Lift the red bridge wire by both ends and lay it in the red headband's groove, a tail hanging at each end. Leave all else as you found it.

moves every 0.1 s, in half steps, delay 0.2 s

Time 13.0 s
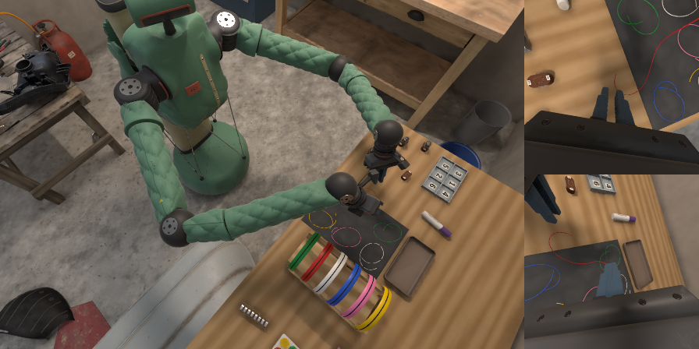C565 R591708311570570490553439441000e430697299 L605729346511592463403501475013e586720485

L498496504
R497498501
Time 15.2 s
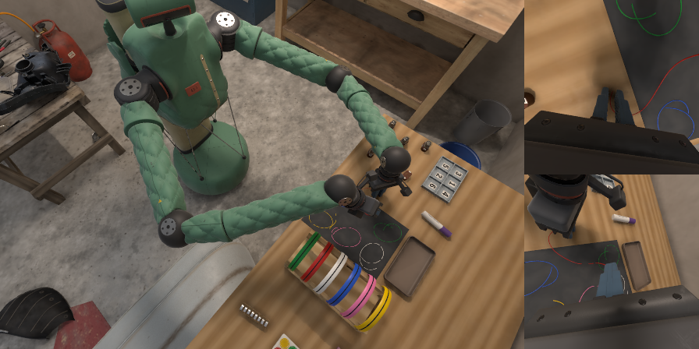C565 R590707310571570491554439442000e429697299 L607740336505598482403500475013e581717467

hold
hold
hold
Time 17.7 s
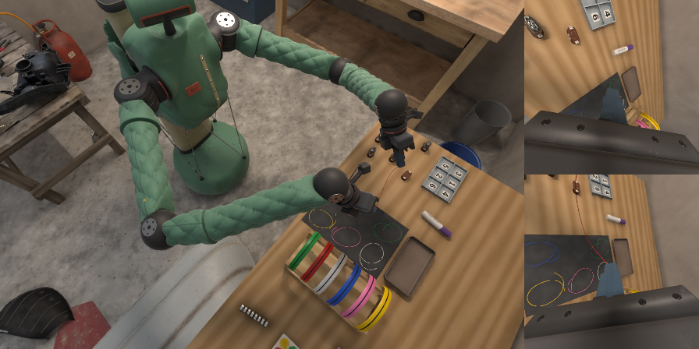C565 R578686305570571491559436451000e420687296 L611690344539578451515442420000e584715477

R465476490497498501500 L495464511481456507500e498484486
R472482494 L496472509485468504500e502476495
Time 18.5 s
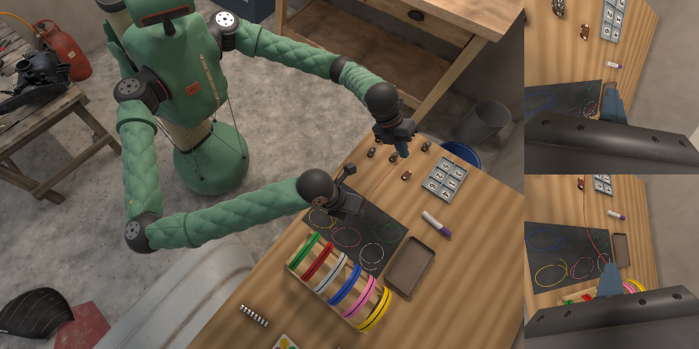C565 R568680301570571491560435454000e411685293 L610680347554573458552432448000e584711474

hold
R500494504 L498496504
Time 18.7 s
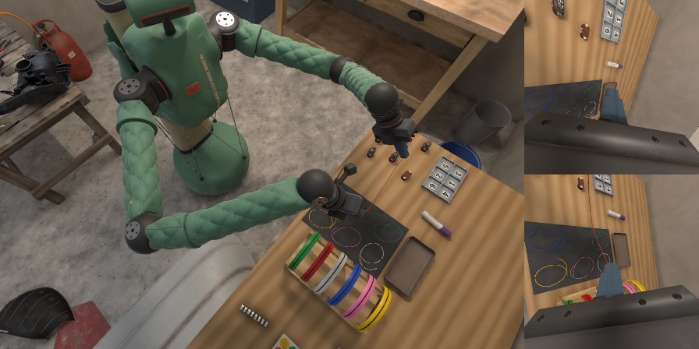C565 R568680301570571491560435454000e411685293 L610680347554573458551432448000e584711474

hold
hold
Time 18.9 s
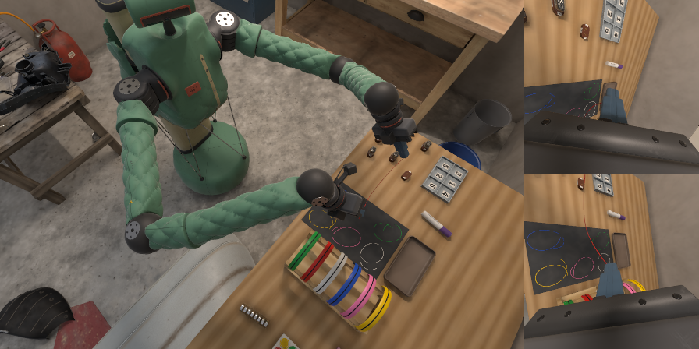C565 R567680301570571491560435454000e411685293 L609680347554573457551432448000e584711474

R498496504
hold
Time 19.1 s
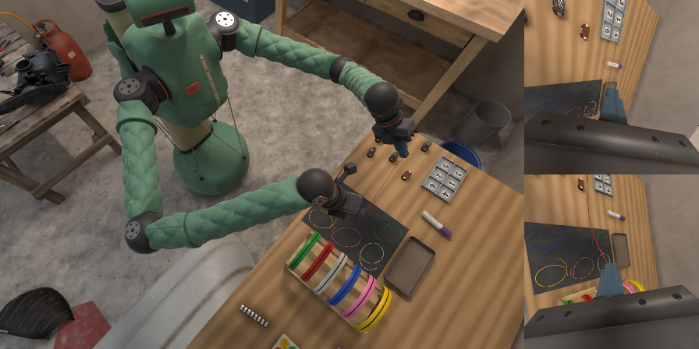C565 R568680302570571491560435454000e412685293 L609680347554573458551432448000e584711474

hold
hold
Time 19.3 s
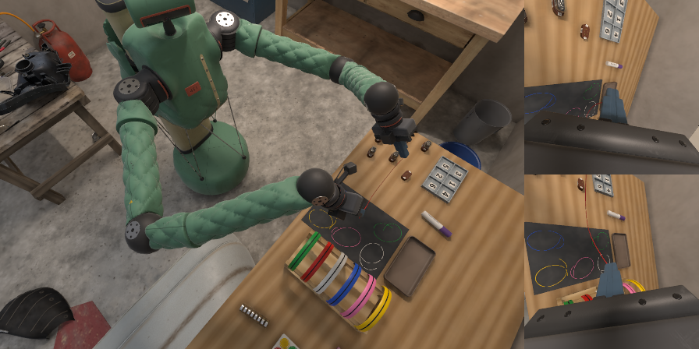C565 R568680302570571491560435454000e412685293 L609680347554573458551432448000e584711474

hold
hold
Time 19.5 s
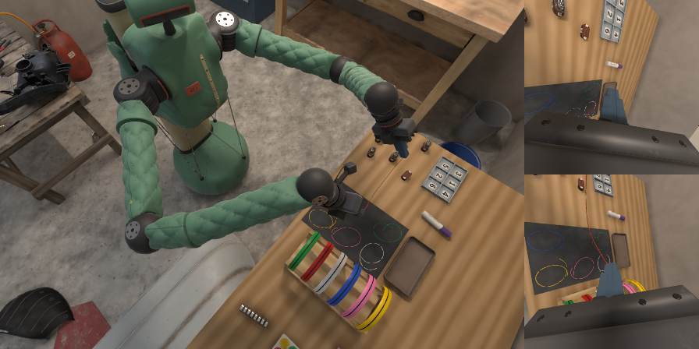C565 R568680302570571491560435454000e412685293 L609680347554573458551432448000e584711474

hold
hold
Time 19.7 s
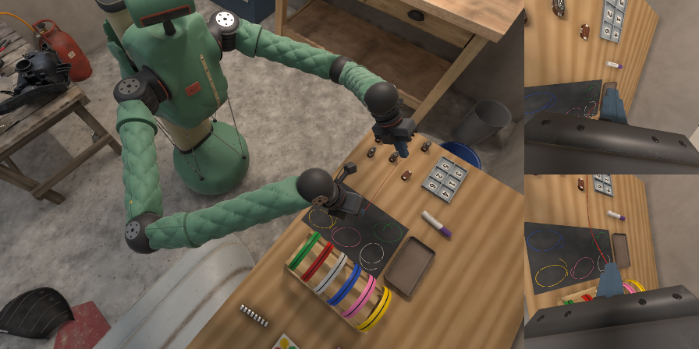C565 R568680302570571491560435454000e412685293 L609680347554573458551432448000e584711474

hold
hold
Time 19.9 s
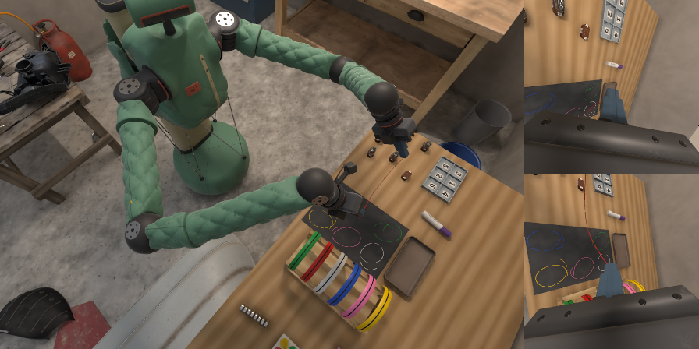C565 R568680302570571491560435454000e412685293 L609680347554573458551432448000e584711474

R482498485 L485498489e499486488
R464500464 L469498472e499472484
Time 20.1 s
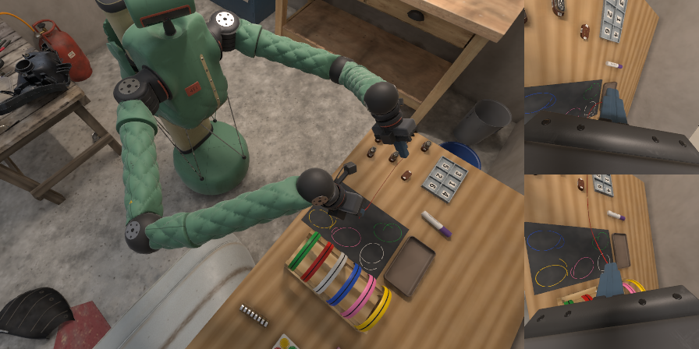C565 R568680302570571491560435454000e412685293 L609680347554573458551432448000e584711474

R442500440 L451498453e491476463
R429500430 L439502441
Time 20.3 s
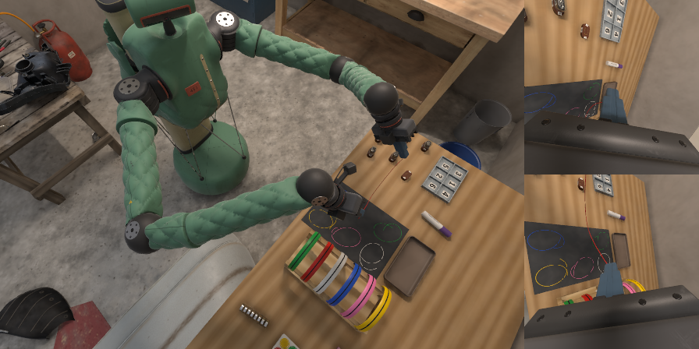C565 R566680301570571491560435454000e410685293 L608681346553573457551432448000e584710474

R424502421 L433502434
R426502422 L435502435
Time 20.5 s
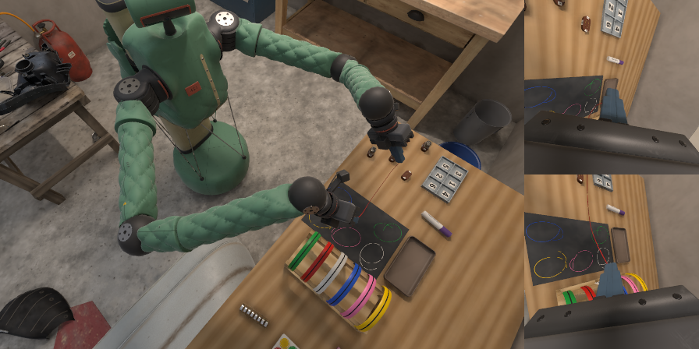C565 R561680295570571491560435454000e404686291 L604680341554573458551432448000e584706471

R427500425 L438502439
R427502425 L438504439e475478440
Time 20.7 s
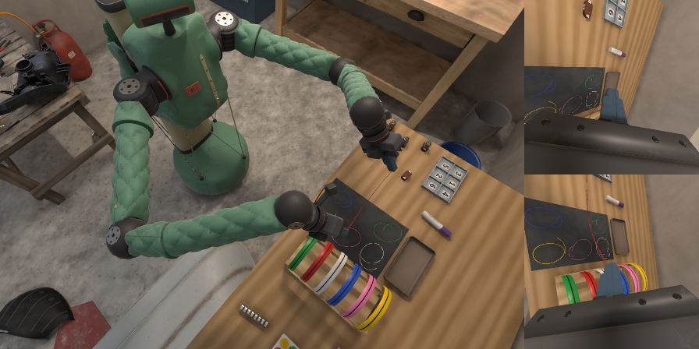C565 R552681286570571491560435454000e396688290 L596681334554573458551432448000e581705464

R427504425 L438504439e478464448
R427506425 L439504441
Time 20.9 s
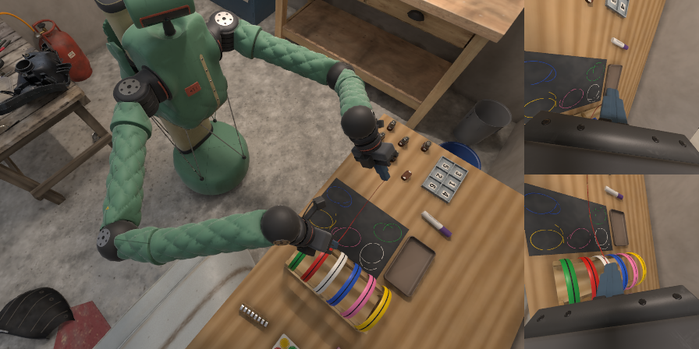C565 R544681278570571492560435454000e389689289 L590682327554573458551432448000e578705457

R436508438 L448510450
R447514447 L456516456
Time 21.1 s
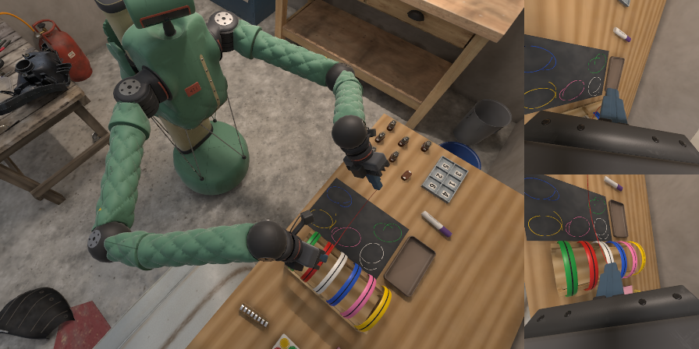C565 R536682269570571491560435454000e382690289 L583683320554573458551432448000e576700453

R458518457e471508500 L466520465
R463524461497502501500e478512501 L468524470
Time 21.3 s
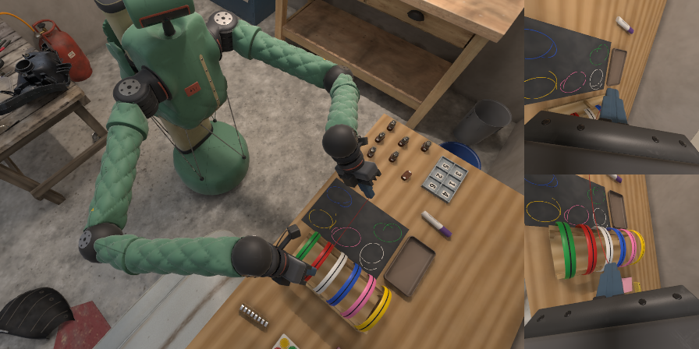C565 R529683262570571492560435454000e376692289 L577684314554573458551432448000e573699447

R462528463e475520502 L469530472
R465532466500500500500 L471532476
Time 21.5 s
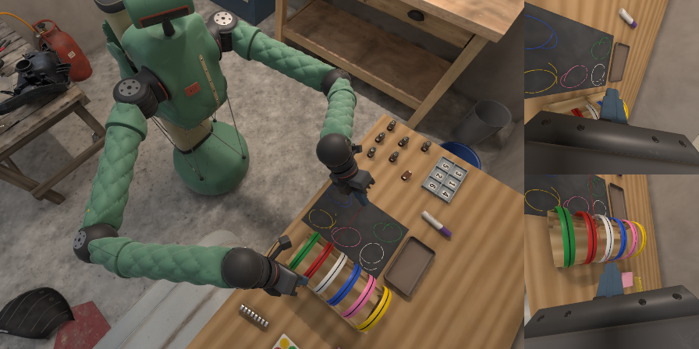C565 R524686256570571492560435454000e371692289 L573686310554573458551432448000e571700444

R472526474 L478526481
R481518485 L485518489
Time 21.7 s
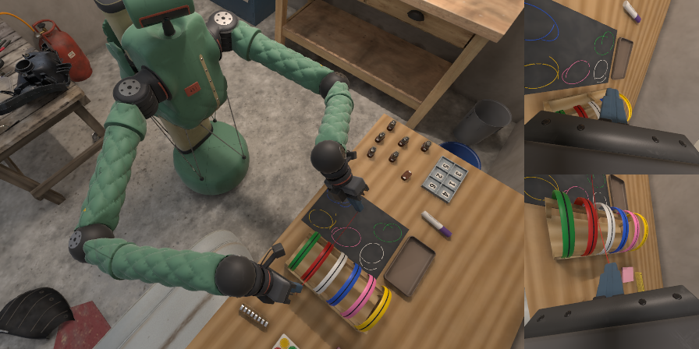C565 R520689252570571490560435454000e367694289 L570690306554573458551432448000e569702441

R492506494 L495508498
R497498501
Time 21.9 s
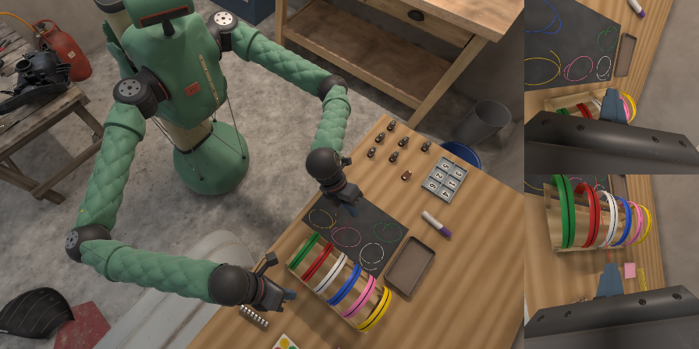C565 R517693249570571491560435454000e364695289 L567693304554573458551432448000e568703439

hold
hold
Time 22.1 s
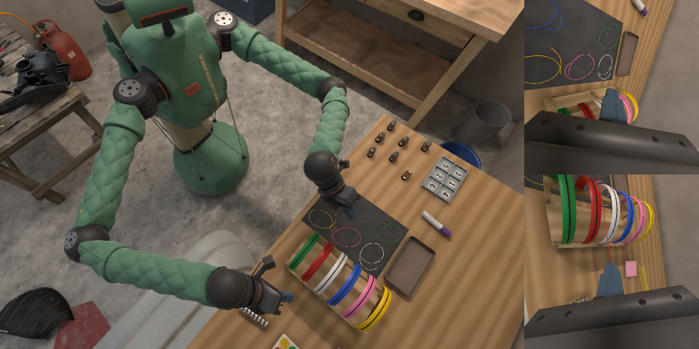C565 R516694248570571491560435454000e363696289 L566695303554573458551432448000e567704438

R499500502 L499502502
R500506500 L499506502
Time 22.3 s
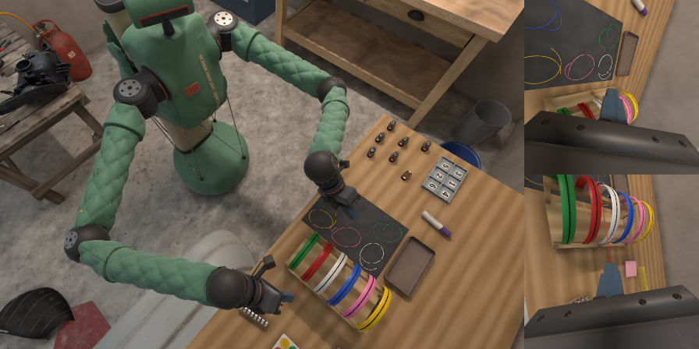C565 R516694248570571491560435454000e363696289 L566695303554573457551432448000e567704438

R499510502 L500512504
R499512502 L500514504
